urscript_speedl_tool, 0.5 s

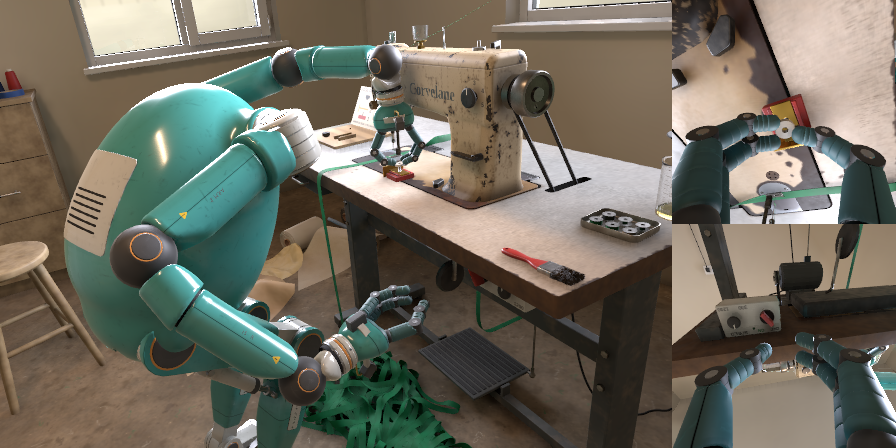R 79 481 744, 80 -14 59, -59 0 80, 26, tips 0 -22 145, 12 21 147, -12 21 147. L 112 356 1137, 9 100 5, -100 9 -4, 11, tips 0 16 130, 12 -12 130, -12 -11 131. Base. Camera 1150, -4 40 92, 99 11 0

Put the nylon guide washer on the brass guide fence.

speedl(in_tool([0.000, 0.000, 0.000, 0.00, 0.00, 0.00]), a=5) # right
rq_move(202) # right
set_thumb([0.000, 0.000, 0.000]) # right
set_index([0.000, 0.000, 0.000]) # right
set_middle([0.000, 0.000, 0.000]) # right
speedl(in_tool([0.000, 0.002, 0.024, 0.00, 0.00, 0.00]), a=5) # left
rq_move(255) # left
set_thumb([0.000, 0.000, 0.000]) # left
set_index([0.000, 0.000, 0.000]) # left
set_middle([0.000, 0.000, 0.000]) # left
set_base([0.000, 0.000, 0.000])
